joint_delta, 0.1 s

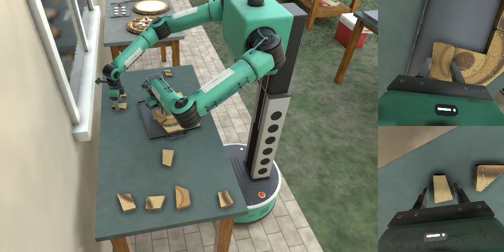R joints 72 16 -95 53 -99 72 52, 730 -134 25, 0 0 -100, -21 -98 0, 63. L joints 68 20 -95 95 68 -79 12, 522 18 39, 0 0 -100, -91 -41 0, 49. Torso joints 774. Base. Camera 577 1217 1039, -13 -73 -67, -98 19 -1

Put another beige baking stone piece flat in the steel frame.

L496499498496496504499490 B500500500
